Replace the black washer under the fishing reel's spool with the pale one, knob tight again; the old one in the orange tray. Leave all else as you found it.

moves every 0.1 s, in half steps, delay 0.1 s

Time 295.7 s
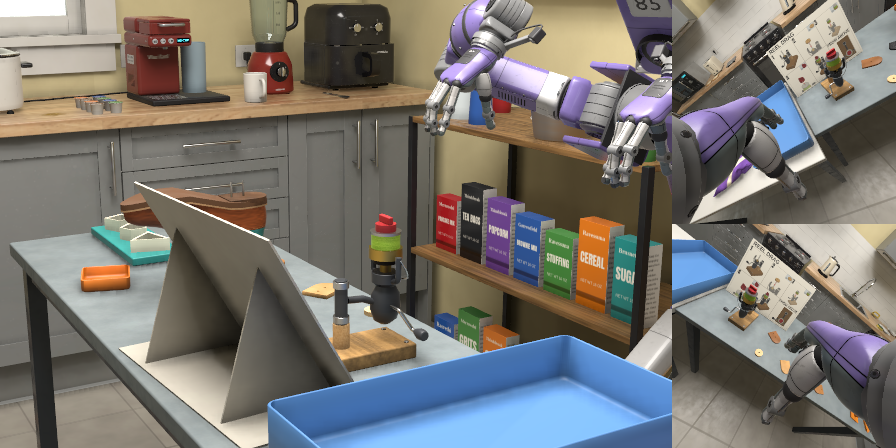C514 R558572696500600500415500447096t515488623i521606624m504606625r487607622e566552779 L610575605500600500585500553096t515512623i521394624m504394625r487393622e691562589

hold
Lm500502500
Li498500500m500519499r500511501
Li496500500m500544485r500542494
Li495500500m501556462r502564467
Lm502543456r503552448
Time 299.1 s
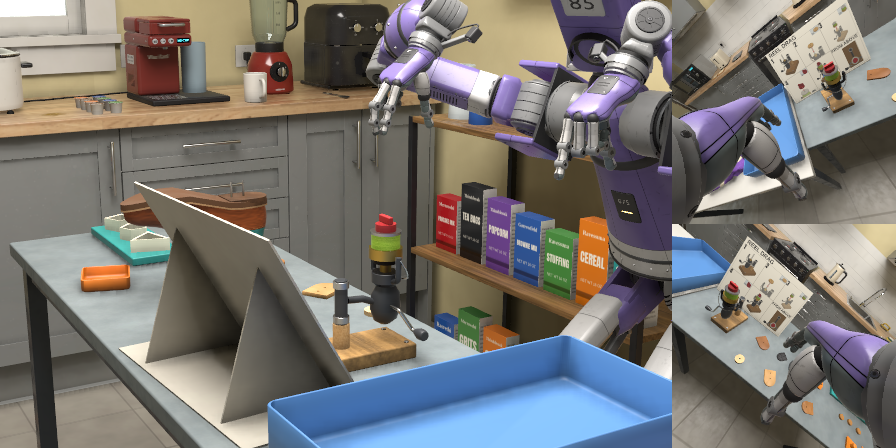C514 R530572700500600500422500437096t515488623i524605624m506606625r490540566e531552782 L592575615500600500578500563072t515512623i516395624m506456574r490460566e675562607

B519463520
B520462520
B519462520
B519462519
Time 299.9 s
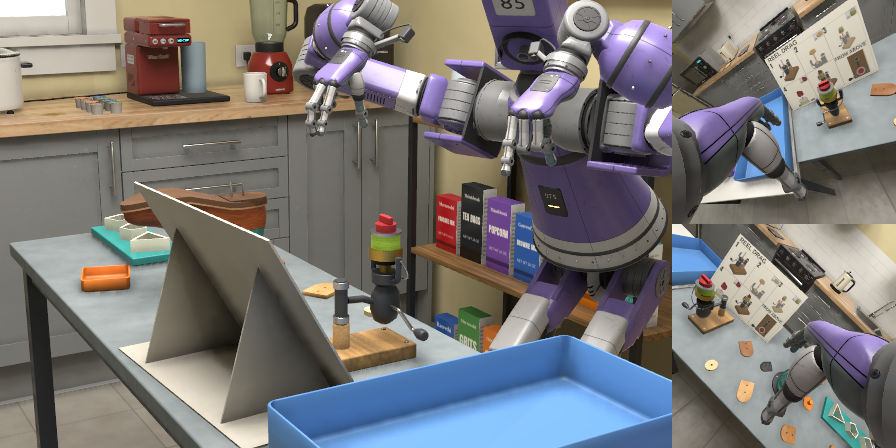C514 R502572700500600500430500428096t515488623i524605624m506606625r490540566e492552782 L573575623500600500570500572072t515512623i516395624m506456574r490460566e656562625

B514472514
B513474513
B511478512
B510481510
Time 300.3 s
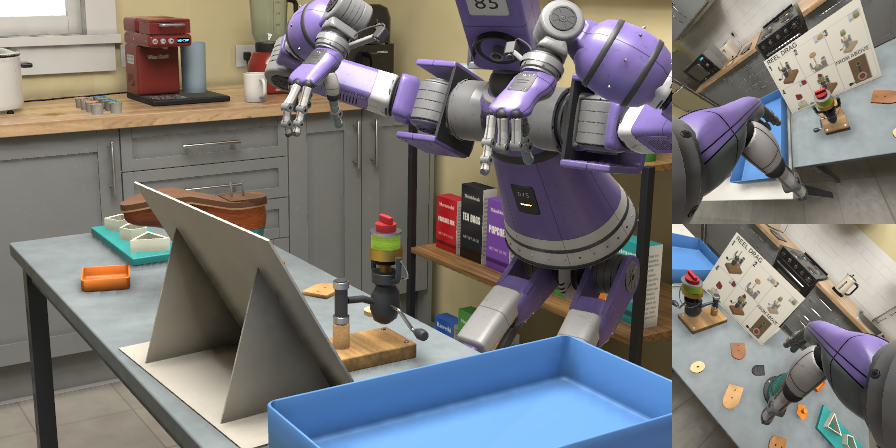C514 R491572699500600500433500426096t515488623i524605624m506606625r490540566e478552781 L565575625500600500567500574072t515512623i516395624m506456574r490460566e649562631

B508484508
B506488506
B504492505
B502495503
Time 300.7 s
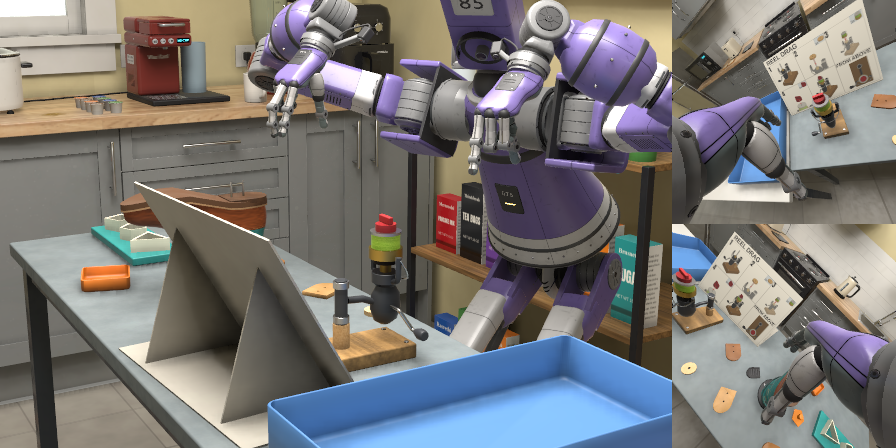C514 R485572698500600500435500424096t515488623i524605624m506606625r490540566e469552779 L561575627500600500565500576072t515512623i516395624m506456574r490460566e644562634

hold
hold
hold
hold
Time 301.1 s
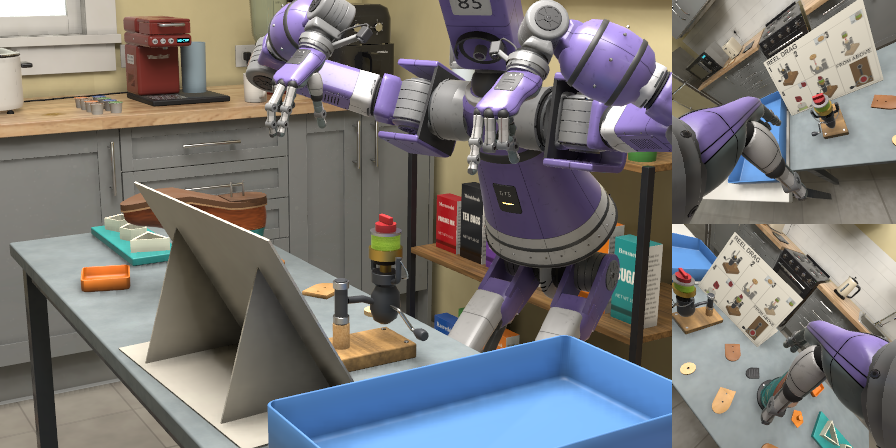C514 R485572698500600500435500424096t515488623i524605624m506606625r490540566e468552779 L561575627500600500565500576072t515512623i516395624m506456574r490460566e643562635

hold
R506508484500504500500t500502501i500496501m500498500 L485502500500506500500t500498500i500501500
R516520465500510500500t500507501i500490501m500493500 L466506497500510500500t500493502i500507502
R524532444500516500500t500511501i500486501m500488500 L444512496500516500500t500488501i500511501
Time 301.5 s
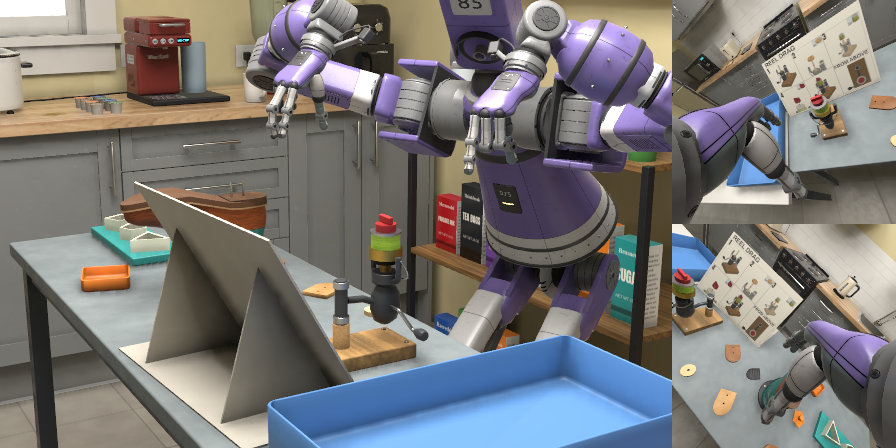C514 R486573696500600500434500425096t515489623i524603625m506605625r490540566e468551778 L559575627500600500567500574070t515511623i516396624m506456574r490460566e642562635

R531540428500520500500t500512501i500488500m500488500 L426514494500524500500t500485501i500515501
R533546419500522500500t500512500i500489500m500488500 L415514495500528500500i500512500
R535548414500524500500t500512500i500489500m500488500 L411516494500528500500t500490500i500512500
R535546418500524500500t500512500i500489500m500488500e526494398 L420524495498526501500t500488500i500512500
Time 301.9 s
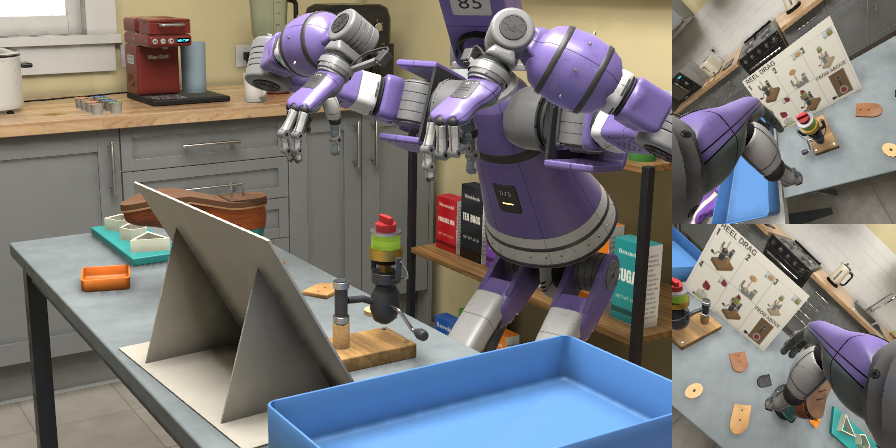C514 R493582680500600500423501436070t515503624i524587626m506590625r490540566e469550759 L543578625501600500579499561046t515496625i516412625m506456574r490460566e630563631

R535544422498522501500t500511500i500496500m500489500 L430532495499522503500t500488500i500512500
R527534441498518501500t500504500i500496500m500495500 L459534496499514503500t500490500i500505500
R520524459498512501500t500503500m500496500 L482532499t500498500i500504500
R510512478498506501500 L496520502t500498500
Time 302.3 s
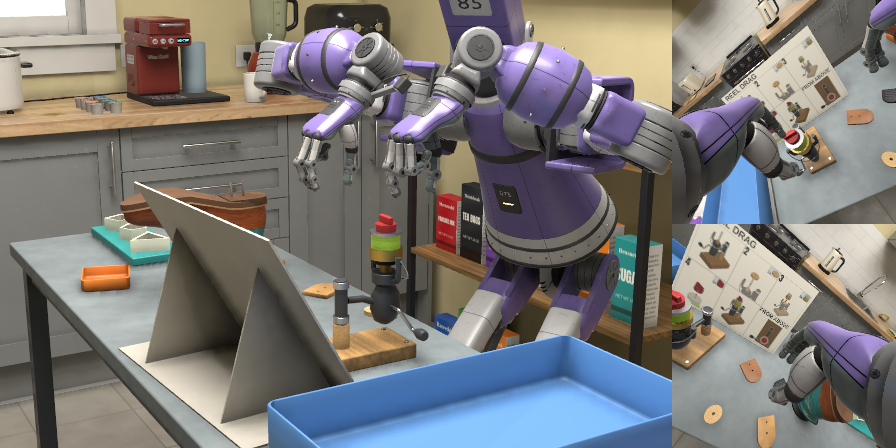C514 R499590665500600500414500449050t515514624i524579626m506579625r490540566e474550739 L530585624500600500587500550028t515483625i516423625m506456574r490460566e620566630

Rt500510499i500494499m500494499r500500498 L500506500500500500500t500501500
Rt500501500i500499500m500499500r500500499 Lt500493499i500508499m500500499r500500499
Ri500501500m500501500 Lt500498500i499501500m500501500
Rt500497500r500500501 L500502500t500494499i500505499m500500499
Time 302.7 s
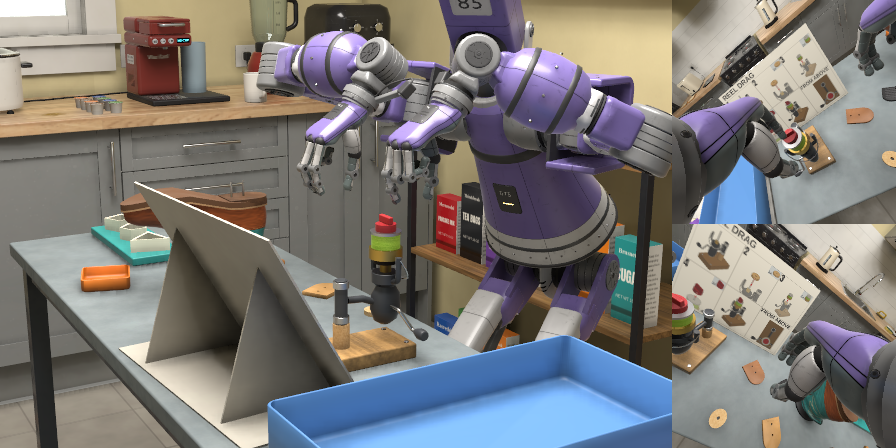C514 R500591663500600500413500450041t515519624i524575625m506575625r490540565e476550736 L530587624500600500587500550023t515480624i516428625m506456574r490460566e620568630

L501514502t500501500i500497500m500500501e509498501
L503524501i500497500r500500501e509504501
L502528499
L498528501
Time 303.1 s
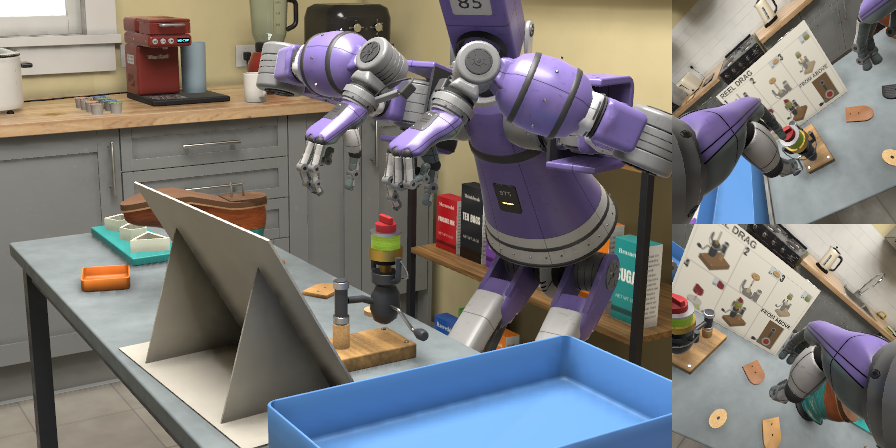C514 R500591663500600500413500450046t515517624i524577625m506577625r490540566e476550736 L530590625500600500587500550023t515480624i515426625m506457574r490460566e621568630

L491516504
L484506509
L481500510
L481500506
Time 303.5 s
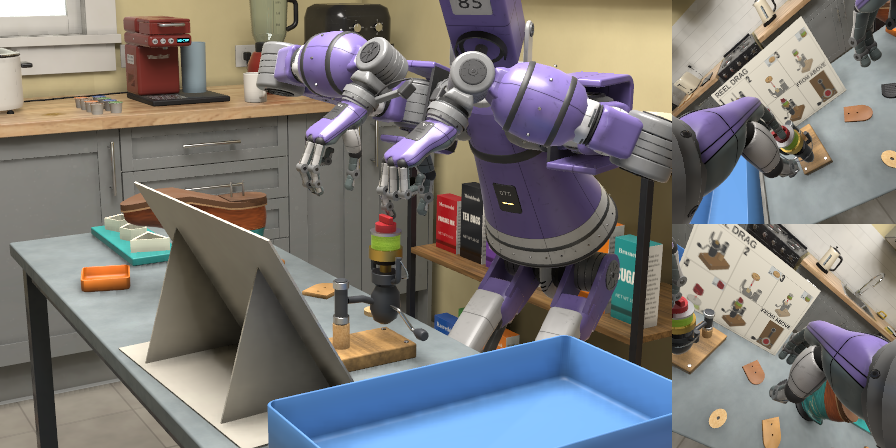C514 R500591663500600500413500450046t515517624i524577625m506577625r490540566e476550736 L528593626500600500587500550024t515480624i515426625m506457575r490460566e620570630

L480500498
L479500491
L482500484i499497501
L490500476i499496501
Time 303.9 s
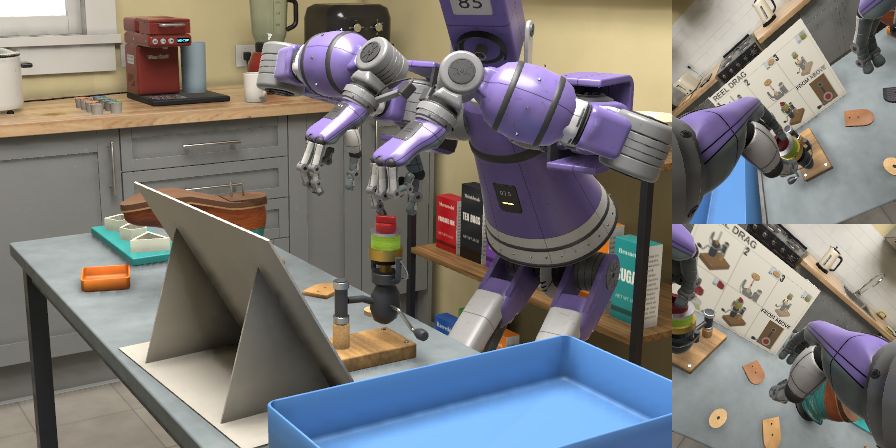C514 R500591663500600500413500450046t515517624i524577625m506577625r490540566e476550736 L524593625500600500587500550022t515480624i516429625m506457575r490460566e616570629

L500500474i499495501
L509500475
L517500480
L524500485i499498500
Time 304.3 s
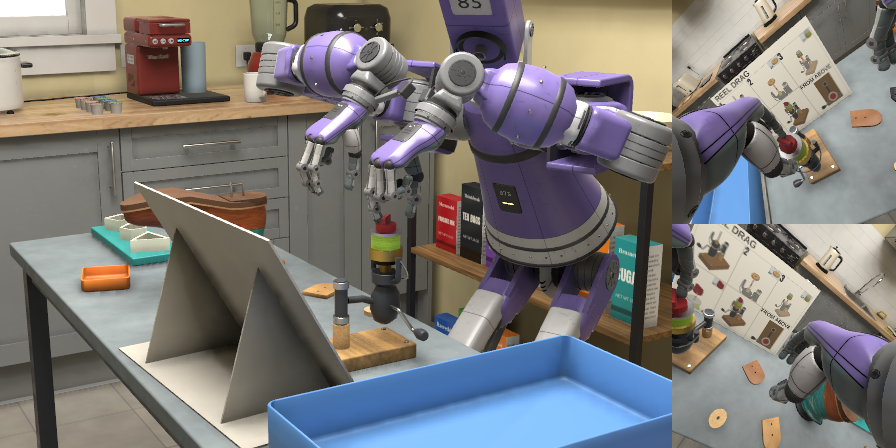C514 R500591664500600500413500450046t515517624i524577625m506577625r490540566e476550736 L524593620500600500587500549025t515480624i515424626m506457575r490460566e615570629

L526500495
L526500504i499502499
L520500516i499504499
L511500521i500506499
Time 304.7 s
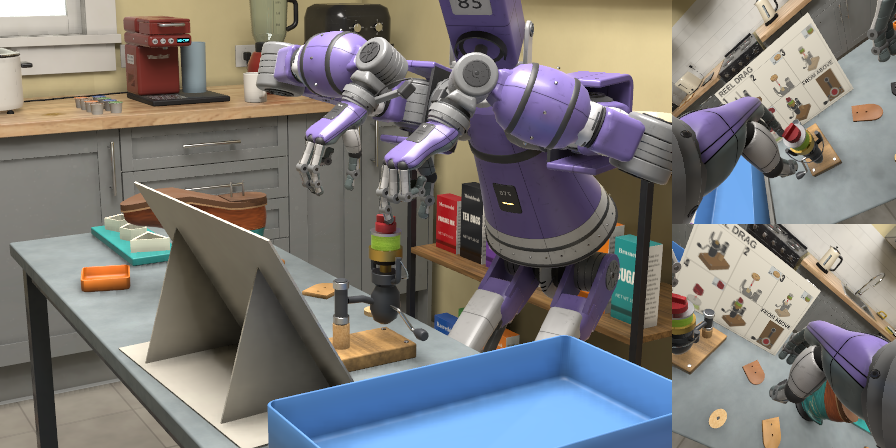C514 R500591663500600500413500450046t515517624i524577625m506577625r490540566e476550736 L529593620500600500587500550027t515480624i514420626m506457575r490460566e620571629

L502500525i501508499e504492500
L493500525i502508500
L484498524i502509500
L477500516
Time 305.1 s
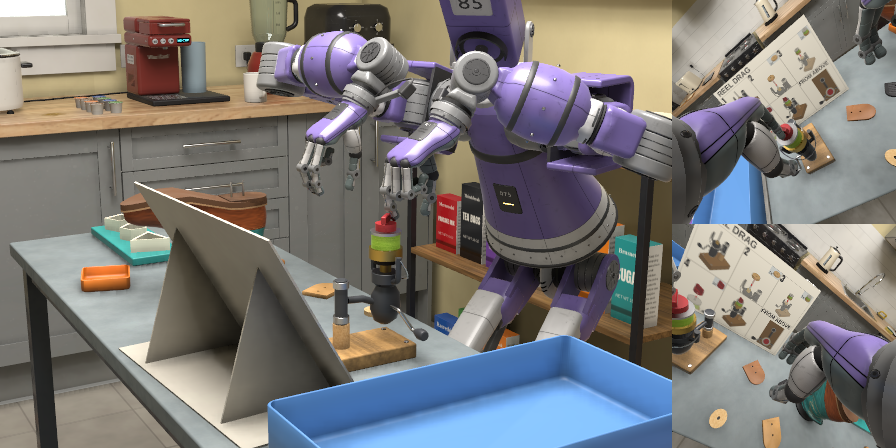C514 R500591663500600500413500450046t515517624i524577625m506577625r490540566e476550736 L529593625500600500586500550023t515481624i514427625m506457574r490460566e621570630

L474500505
L476500495i500498500
R500500500 L481500486
L489502479i500495501
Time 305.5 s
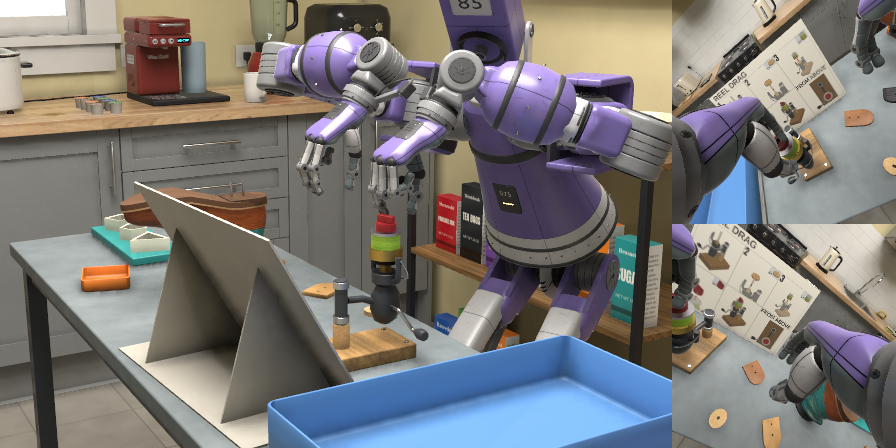C514 R500591663500600500413500450046t515517624i524577625m506577625r490540566e476550736 L524593625500600500587500550021t515480624i516432624m506457574r490460566e616569629

L498502475i500493501
L506500474i499492501
L516500476i499492501
L524502479i498492501
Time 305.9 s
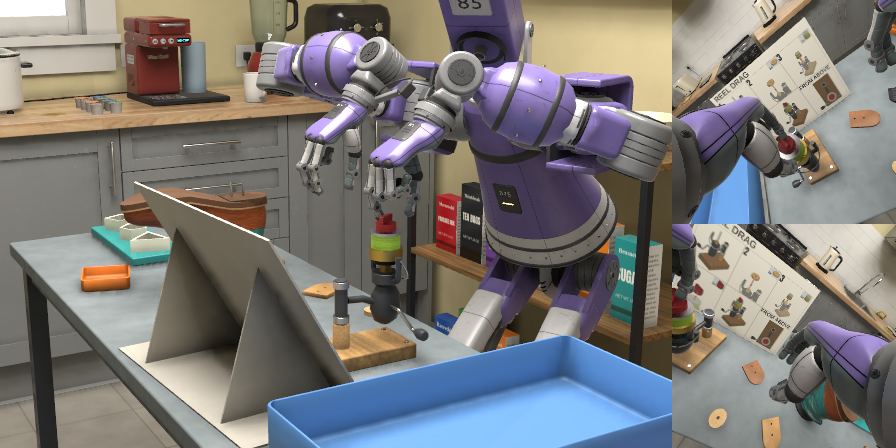C514 R500591664500600500413500450046t515517624i524577625m506577625r490540566e476550736 L523592621500600500587500549023t515480624i517427625m506457575r490460566e615570629

L528502490i498497500
L527500502i498501500
L521500513
L515500520i499506499
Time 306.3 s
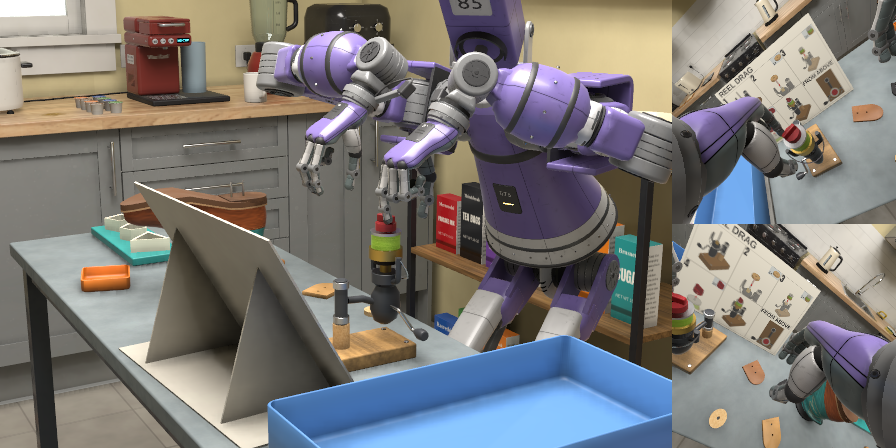C514 R500591663500600500413500450046t515517624i524577625m506577625r490540566e476550736 L529593620500600500587500550028t515480624i514419626m506457575r490460566e620570629

L504500524i500508499
L494500526i501509499
L484500524i502509499
L478500520
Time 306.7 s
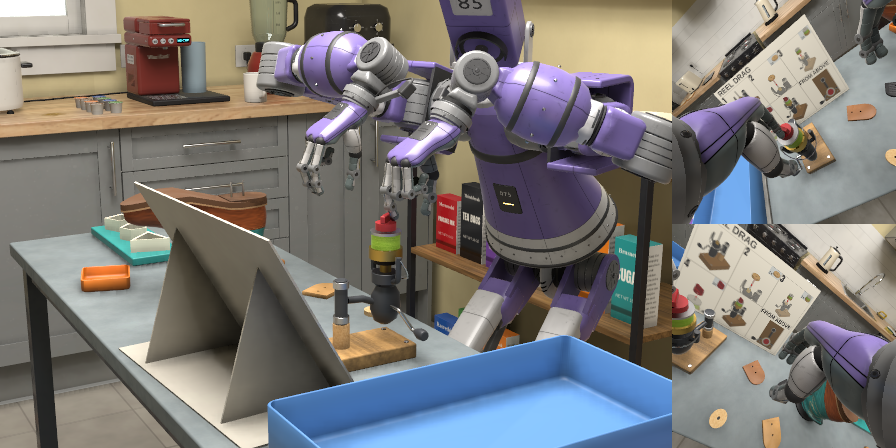C514 R500591663500600500413500450046t515517624i524577625m506577625r490540566e476550736 L529593624500600500586500550024t515481624i514426625m506457574r490460566e621570630

L475500508i501502500
L475500497
Li500498501
L495502498i500496501
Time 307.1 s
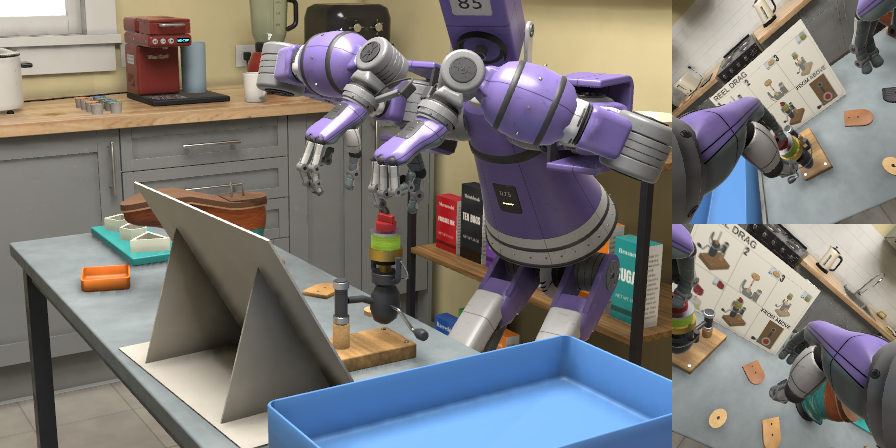C514 R500591663500600500413500450046t515517624i524577625m506577625r490540566e476550736 L524592626500600500587500550021t515480624i515431624m506457574r490460566e616570629

Li500495501
Li500494501
Li500494501
Li500494501
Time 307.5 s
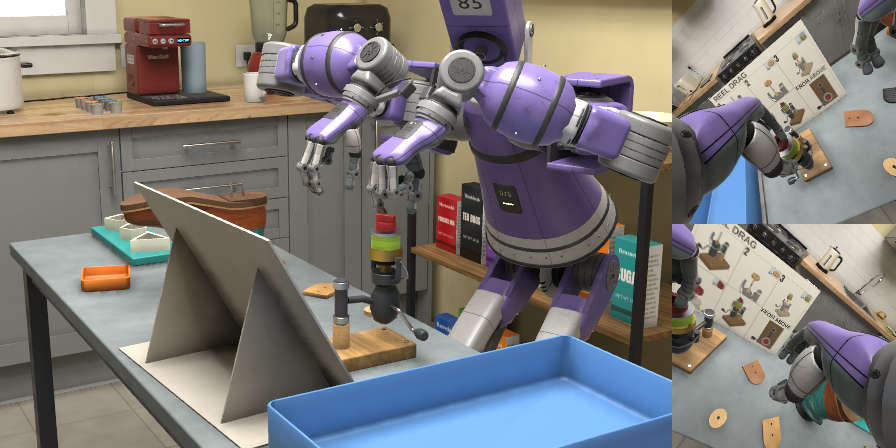C514 R500591663500600500413500450046t515517624i524577625m506577625r490540566e476550736 L524593626500600500587500550022t515480624i516429625m506457575r490460566e616570629

Li499494501
L497500497
L493500488i499495500e500494500
L491500480i499496500
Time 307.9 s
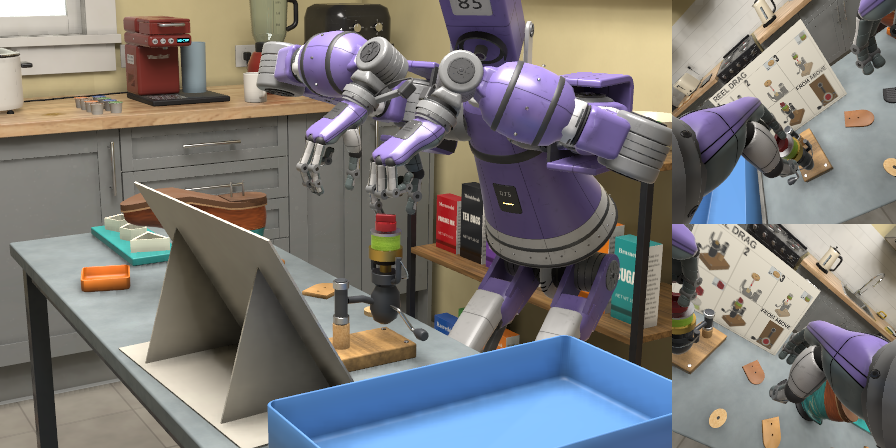C514 R500591664500600500413500450046t515517624i524577625m506577625r490540566e476550736 L524593625500600500587500550024t515480624i515426626m506457575r490460566e616570629

L498498475
L506498474i499497500
L516500476
L522500484i499499499
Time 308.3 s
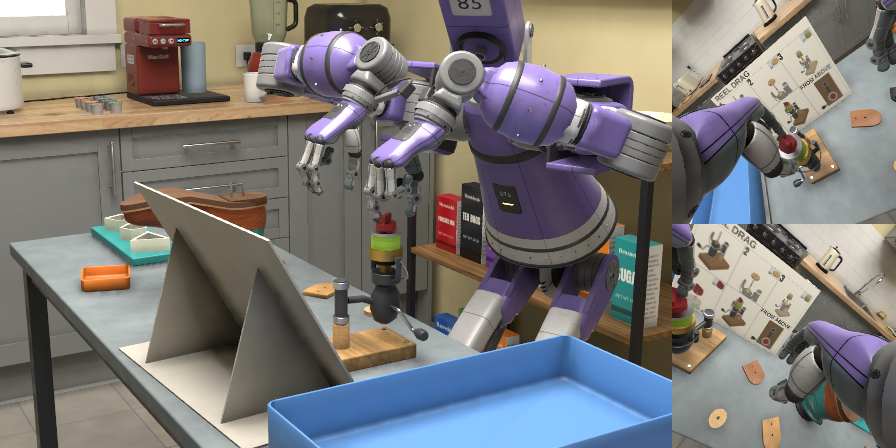C514 R500591664500600500413500450046t515517624i524577625m506577625r490540566e476550736 L524592620500600500587500549026t515480624i515422626m506457575r490460566e615569629

L526500494i499501499
L525500502i499503499
L519500514i500505500
L513500521i500507500
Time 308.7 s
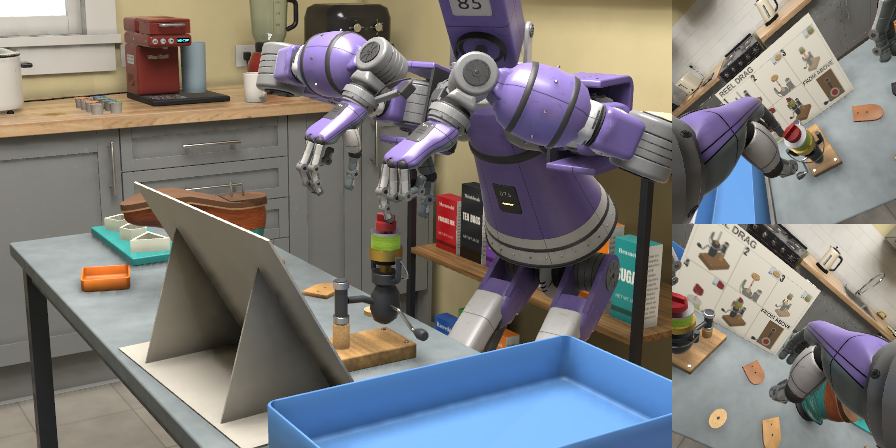C514 R500591663500600500413500450046t515517624i524577625m506577625r490540566e476550736 L529592619500600500587500550027t515481624i514420625m506457575r490460566e620570630

L505500526i501508500
L494500526i501508500
L484500524i502508500
L477500518
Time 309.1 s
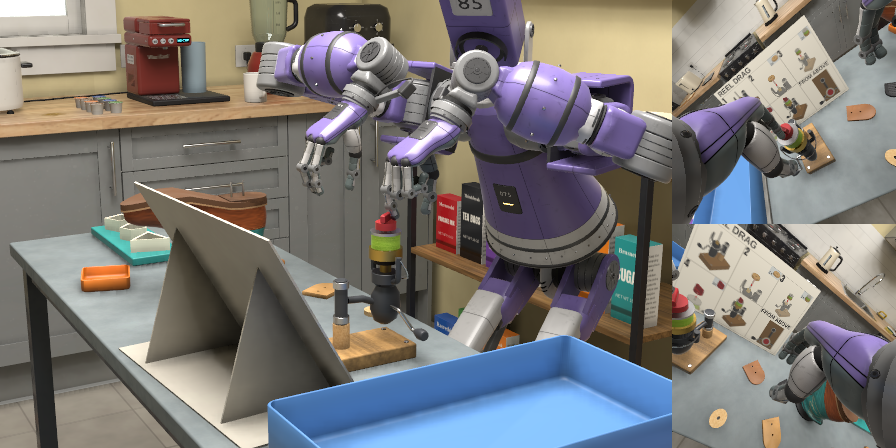C514 R500591663500600500413500450046t515517624i524577625m506577625r490540566e476550736 L529592624500600500587500550024t515481624i514427625m506457574r490460566e621570630

L475500508
L477500497i501499500
L479500487i500497500
L485500480i500495500
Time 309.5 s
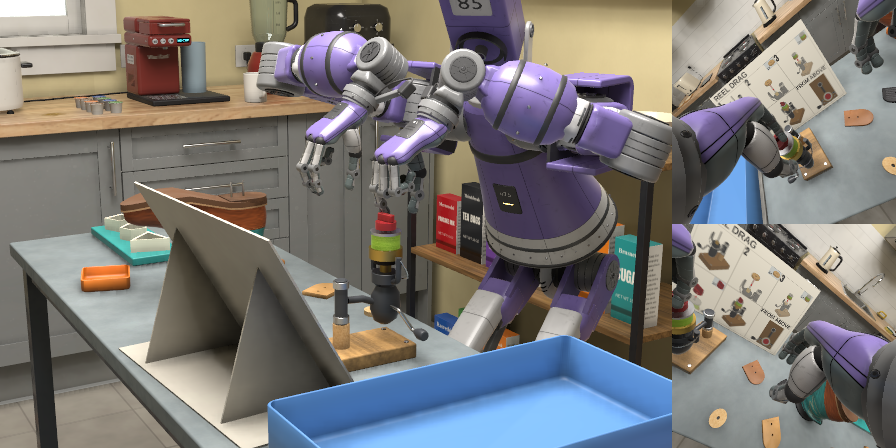C514 R500591663500600500413500450046t515517624i524577625m506577625r490540566e476550736 L524592625500600500587500550021t515481624i516432625m506457574r490460566e616570629

L494502476i499493500
L504502474i499492501
L513500475i499492501e515496500
L521500478i498493501e524494501
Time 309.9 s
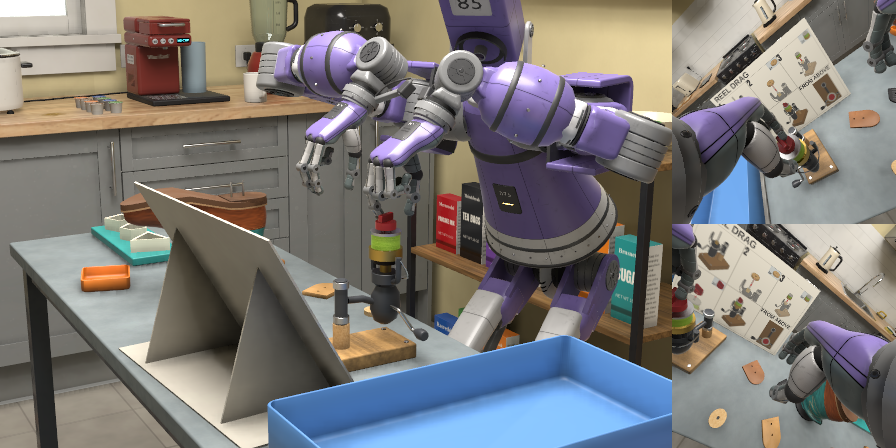C514 R500591664500600500413500450046t515517624i524577625m506577625r490540566e476550736 L523592621500600500587500549023t515480624i517428625m506457575r490460566e615570629

L527500486i498497500
L528500499i498500500
L523500512i499503500
L516500517i500505500
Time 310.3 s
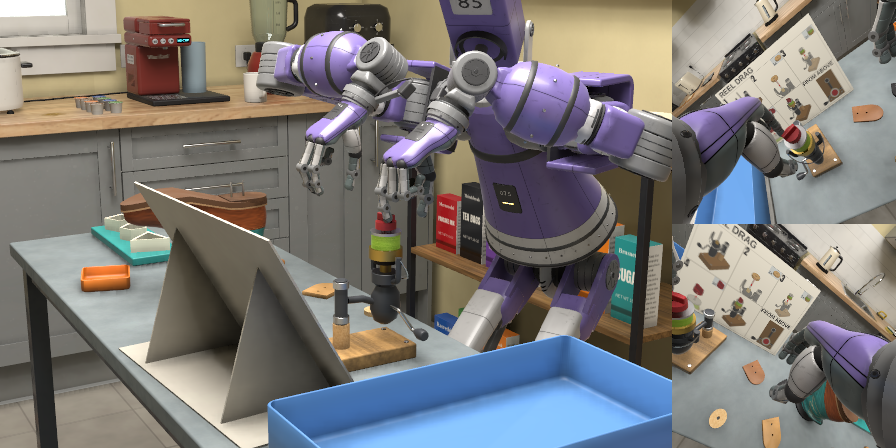C514 R500591663500600500413500450046t515517624i524577625m506577625r490540566e476550736 L528592620500600500587500550027t515480624i514419626m506457575r490460566e620569630

L506500524i500507499
L497500525i501508499
L487500525i502509499
L479500522i502508500
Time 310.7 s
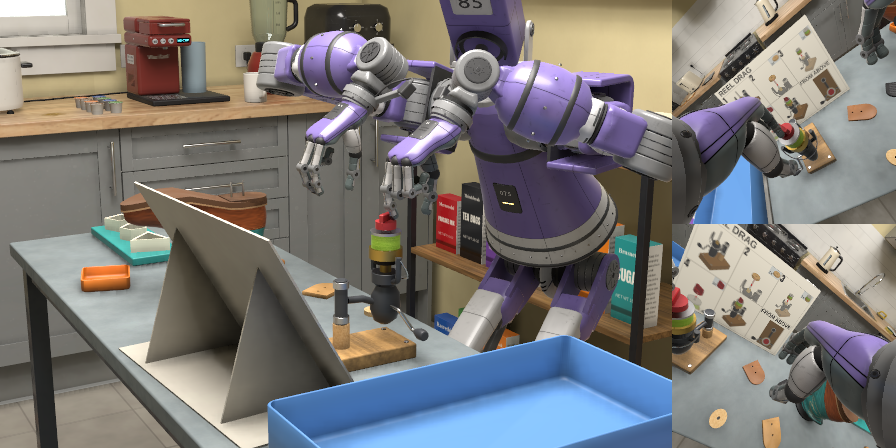C514 R500591663500600500413500450046t515517624i524577625m506577625r490540566e476550736 L530592624500600500586500550025t515481624i514424625m506457574r490460566e621570630

L474500511
L474500500
L480502493i500498500
L486500488i500497500
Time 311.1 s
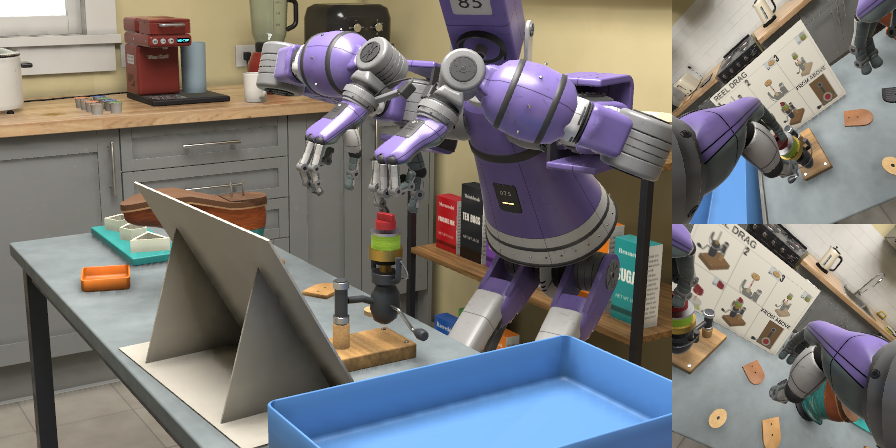C514 R500591663500600500413500450046t515517624i524577625m506577625r490540566e476550736 L524592626500600500587500550022t515481624i515430625m506457574r490460566e617569629

L492500486i500496500
L495496489
L498488494
L498480496
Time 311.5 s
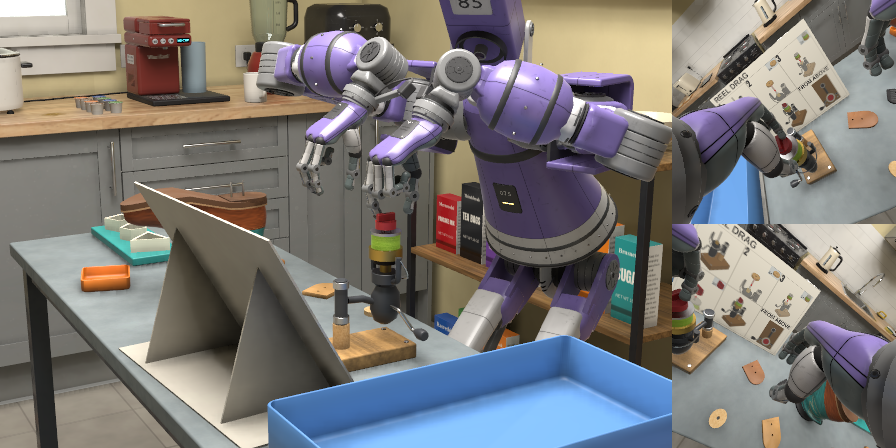C514 R500591663500600500413500450046t515517624i524577625m506577625r490540566e476550736 L523592623500600500587500550024t515480624i515426625m506457575r490460566e615569629

L493480490
L490484482
L488490481
L489492483
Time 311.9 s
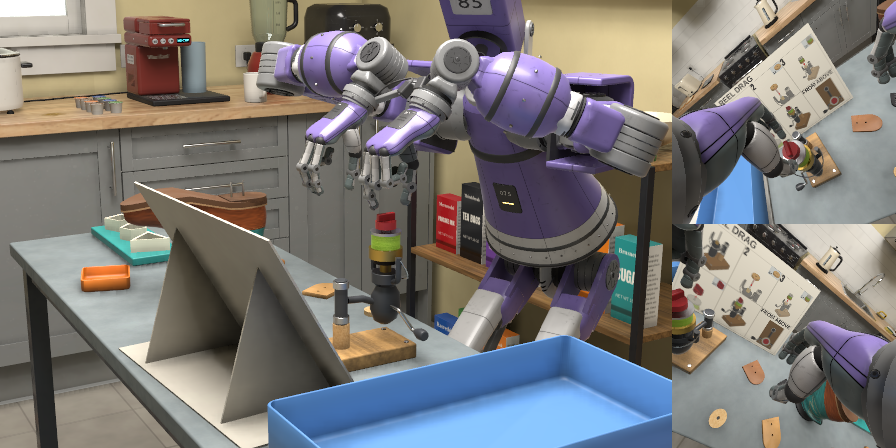C514 R500591663500600500413500450046t515517624i524577625m506577625r490540566e476550736 L521588621500600500587500550024t515480624i515426625m506457575r490460566e613568630

hold
hold
L500500500
Lt500502500i500497501m500500501
Lt500510501i501488502m499498515
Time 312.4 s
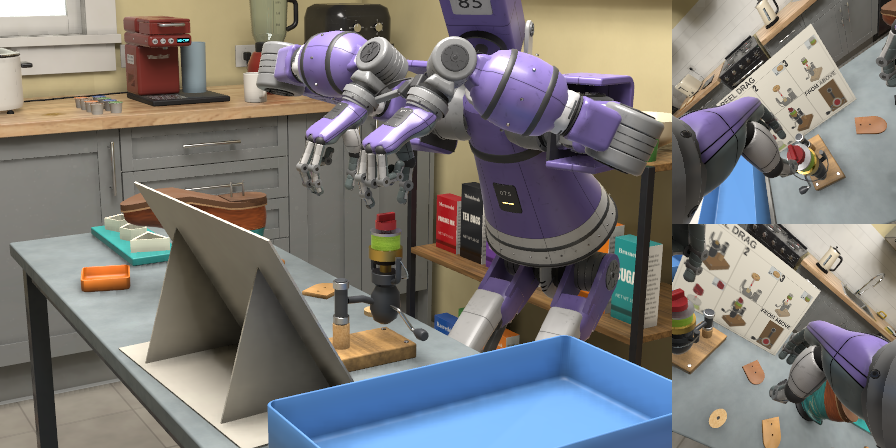C514 R500591663500600500413500450046t515517624i524577625m506577625r490540566e476550736 L520587619500600500587500550024t515480624i515426625m506457575r490460566e611567630

Lt500521501i504479501m498485536
Lt500527499i507474499m498453547
Lt500523498i505481498m500441535
Li505489498m502457515
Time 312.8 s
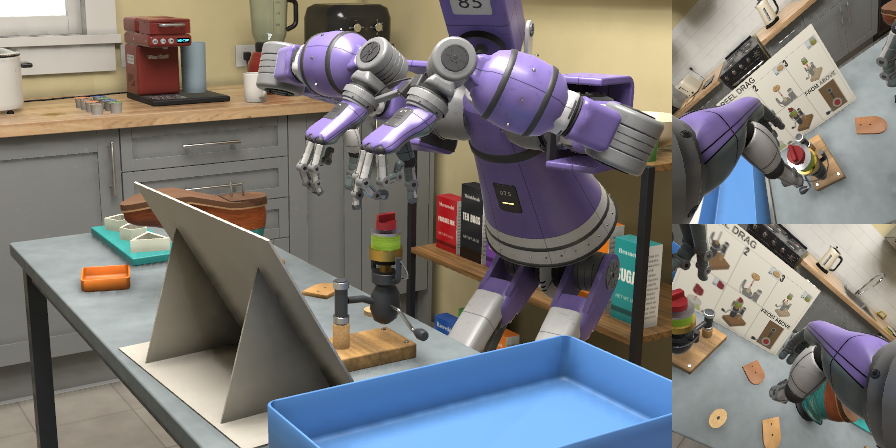C514 R500591663500600500413500450046t515517624i524577625m506577625r490540566e476550736 L520587619500600500587500550073t515503625i520400626m504430619r490460566e611567630

Lm502476501
hold
hold
hold
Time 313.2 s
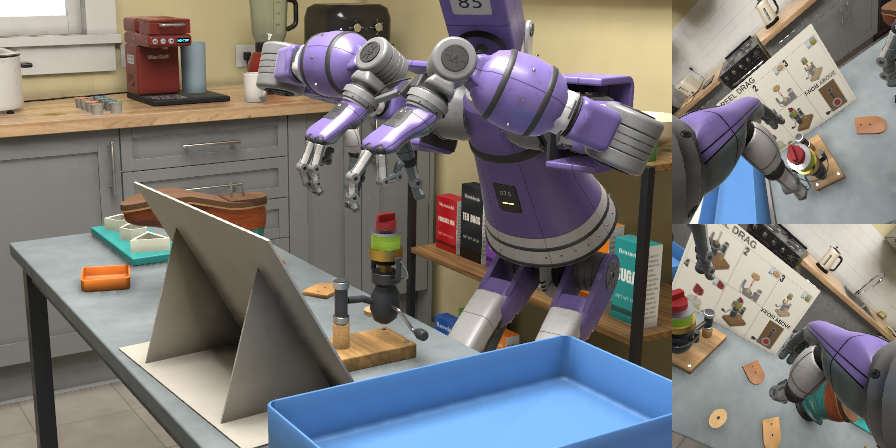C514 R500591663500600500413500450046t515517624i524577625m506577625r490540566e476550736 L520587619500600500587500550096t515512623i524396625m506395625r490460566e611567630

hold
L500504500t500492501i500503500m500503500
L499510498t500486501i500508500m500509500
L499512498t500484501i500511500m500512500
L500512500t500486500m500512500
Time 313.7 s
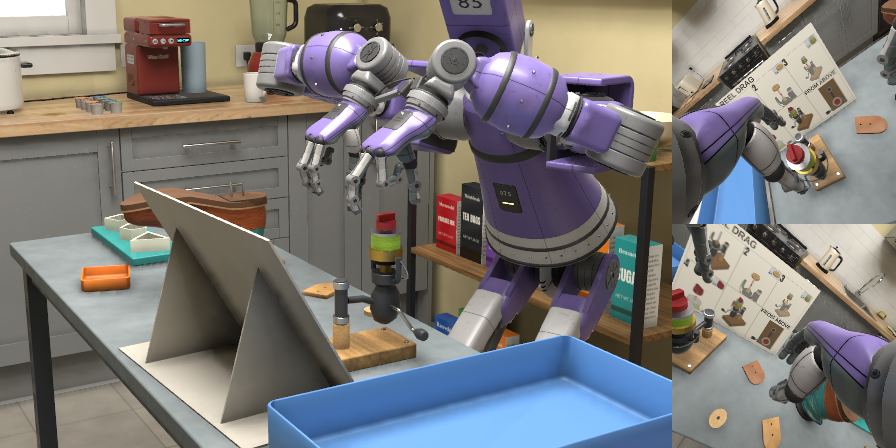C514 R500591663500600500413500450046t515517624i524577625m506577625r490540566e476550736 L520588619500600500587500550086t515502624i524403626m506400625r490460566e611568630

L500510500t500486500i500509499m500512500
L500510500t500486500i500512500m500512500
L500510500t500493500i500513500m500512500
L500512500t500496500i500511500m500512500
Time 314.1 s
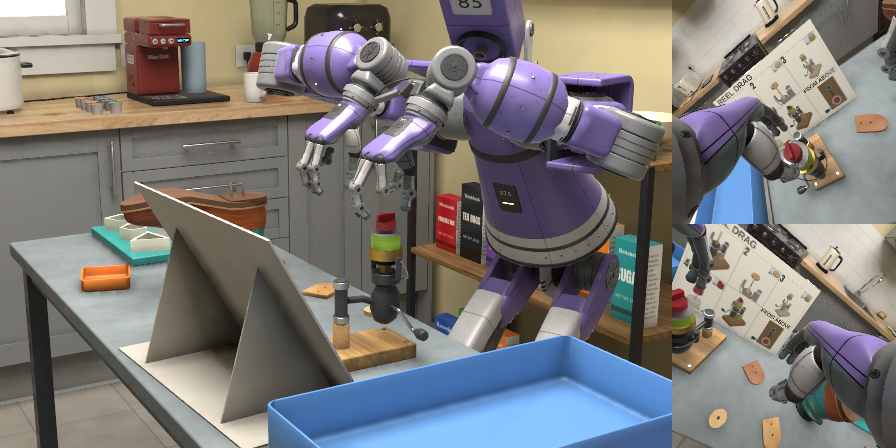C514 R500591663500600500413500450046t515517624i524577625m506577625r490540566e476550736 L520591619500600500587500550055t515485624i524416625m506415625r490460566e611569630

L500512500t500497500i500505500m500505500
L500514500t500502500i501500500
L500516500t500492499i500504499m500503499r500500499e506502500
L500516500t500499500i500502500m500502500e506502500
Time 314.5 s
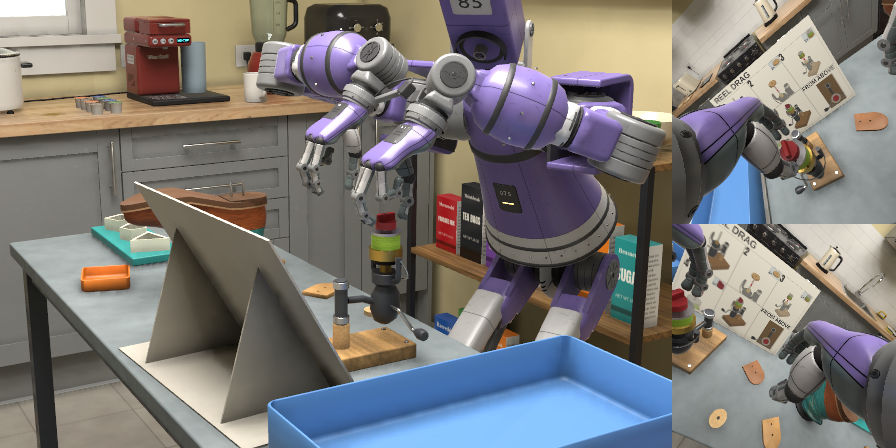C514 R500591663500600500413500450046t515517624i524577625m506577625r490540566e476550736 L520594619500600500587500550046t515484624i524422625m506422625r490460566e612570630

L500510500t500494500i499503500m500503500e506502500
Lt501487498i499507500m500507499r500500497
Lt500502500i500499500m501500500r500500501
Lm500498500r500500501
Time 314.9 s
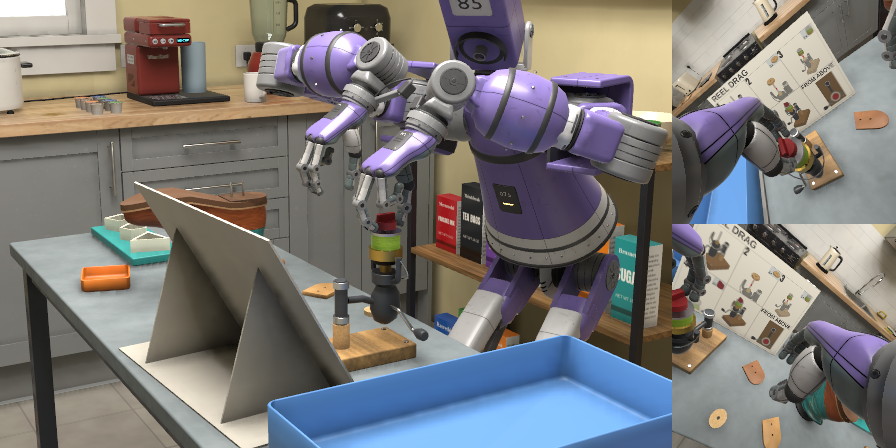C514 R500591663500600500413500450046t515517624i524577625m506577625r490540566e476550736 L520596619500600500587500550031t516475623i523429625m506428624r490460564e613570629

Lt499508501m500496501
Lt500499501i500503501m500503501
Lt500495500i500504500
Lt500494500i500505500m500505500
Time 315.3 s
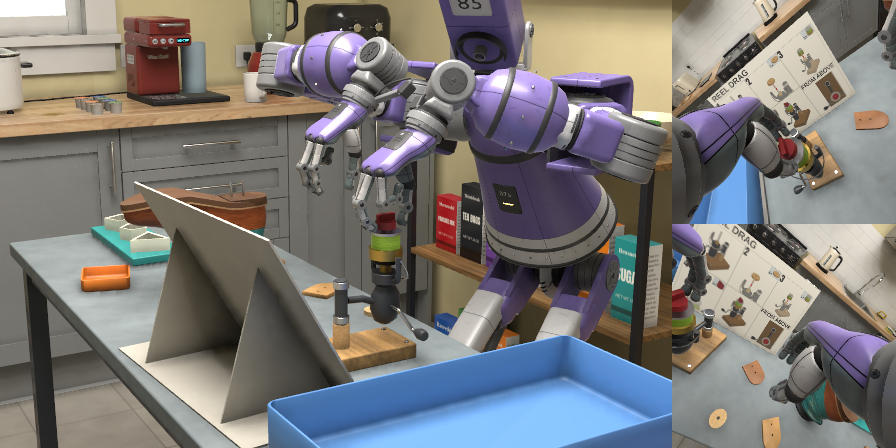C514 R500591663500600500413500450046t515517624i524577625m506577625r490540566e476550736 L520595619500600500587500550039t515480625i524426626m506427626r490460566e613570629

Lt500495500i500506500m500506500
Lt500496500i500505500m500506500
Lt500496500i500505500m500506500
Lt500501500i500506500m500506500
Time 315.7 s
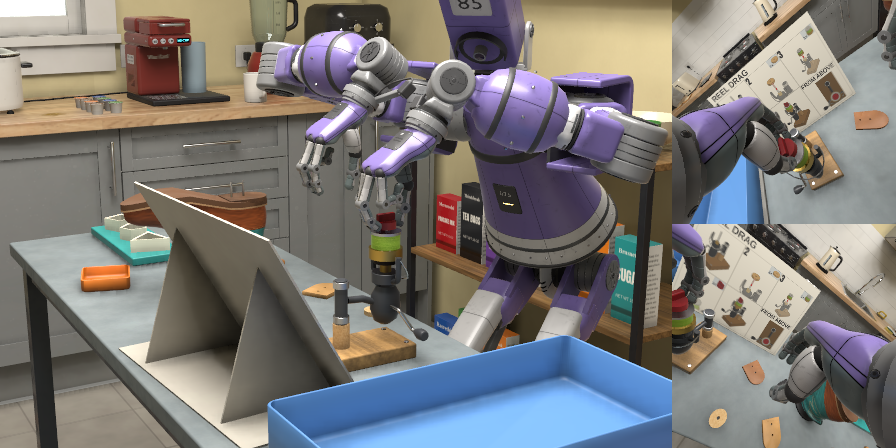C514 R500591663500600500413500450046t515517624i524577625m506577625r490540566e476550736 L520595619500600500587500550027t515475625i524433626m506433626r490460566e613570629

Lm500501499
Lt500494498i500502499m500503498
Lt501485496i499503498m500505497r500500498
Lt502479495i499506498m500508497r500500497
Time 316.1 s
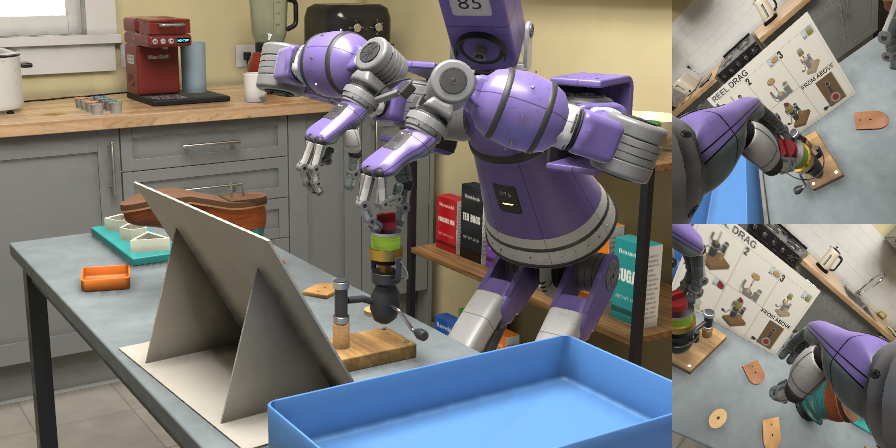C514 R500591663500600500413500450046t515517624i524577625m506577625r490540566e476550736 L520595619500600500587500550025t515476624i524435626m506435625r490460566e613570629

Lt501485497i499506499m500507498
Li499506498r500500497
Lm499508497r500500497
hold
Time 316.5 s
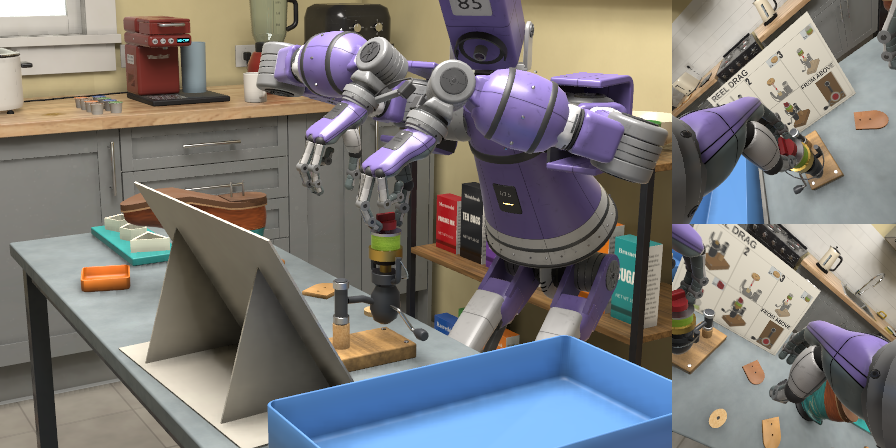C514 R500591663500600500413500450046t515517624i524577625m506577625r490540566e476550736 L520595619500600500587500550024t515474624i524435625m507434626r490460562e613570629

Lr500500497
hold
L499500498500498500500r500499497
L499498498500484500500
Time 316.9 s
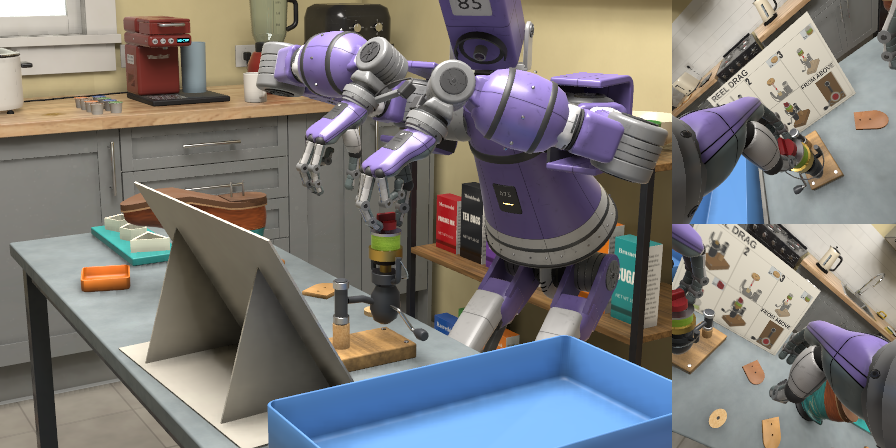C514 R500591663500600500413500450046t515517624i524577625m506577625r490540566e476550736 L520595619500600500587500550024t515474624i524435625m506435625r490460559e613570629

L499494498500472500500
L500484500500478500500r500499499
L500474500500488500500
L500468500500494500500
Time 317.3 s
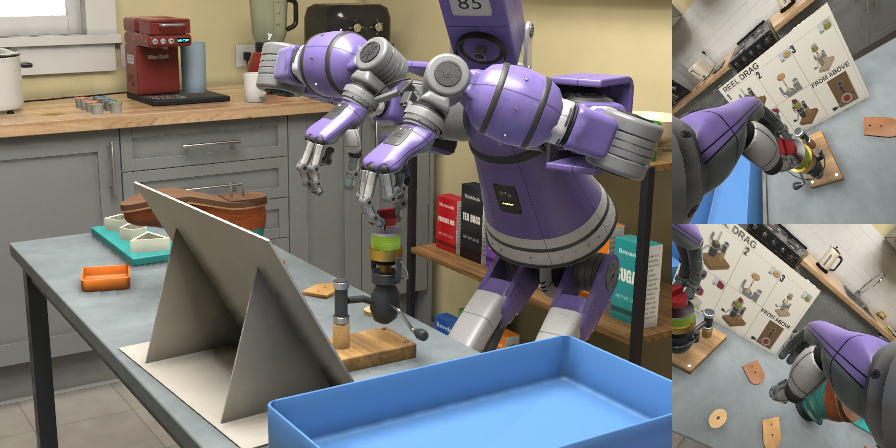C514 R500591663500600500413500450046t515517624i524577625m506577625r490540566e476550736 L520593619500600500578500562024t515474624i523435625m506435625r490458557e611569630

L502468499500496500500r499499499
L511472491
L520480481
L530492472500502500500
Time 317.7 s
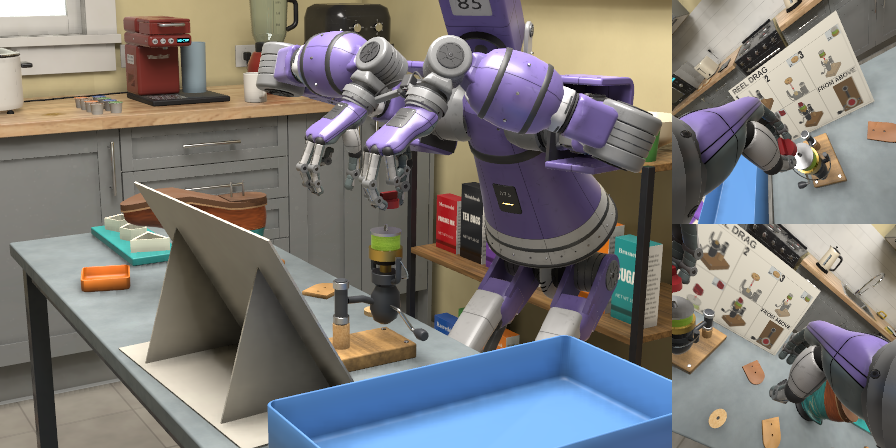C514 R500591663500600500413500450046t515517624i524577625m506577625r490540566e476550736 L521587617500600500577500564024t515474624i523435625m506435625r489457556e610566630

L536498467500506500500
L549504457500510500500
L560508446500512500500e559510501
L568520441500514500500e567512504
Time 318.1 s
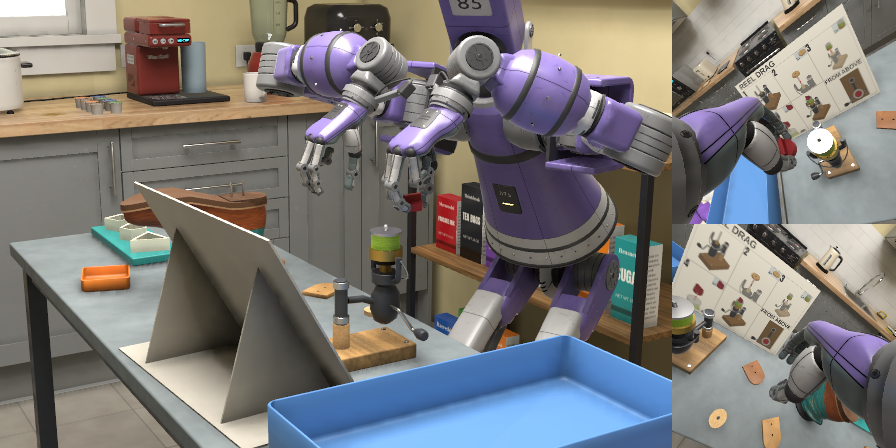C514 R500591663500600500413500450046t515517624i524577625m506577625r490540566e476550736 L531587609500600500580500560024t515474624i523435625m506435625r489457556e618567630

L568534439500514500500t500484495i499506498e561520507
L553558451500512500500t501482495i499507498m500509497e553528508
L539582464500508500500t501480494i499508498m500510497
L522596480m500510496
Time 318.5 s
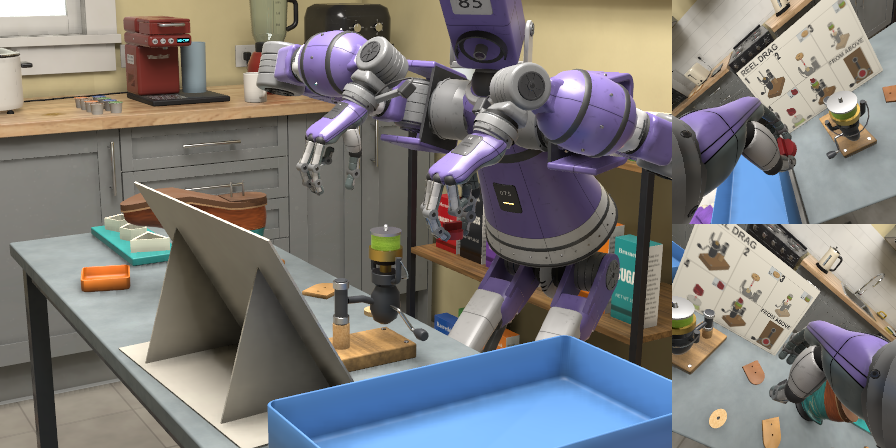C514 R500591663500600500413500450046t515517624i524577625m506577625r490540566e476550736 L544597598500600500585500552023t515473624i523435625m506435625r489457556e631571631

L509600492t501483496i499507499m500509497
L502600499t501487497i499506499m500508497
L500602500
L500600500e507530506
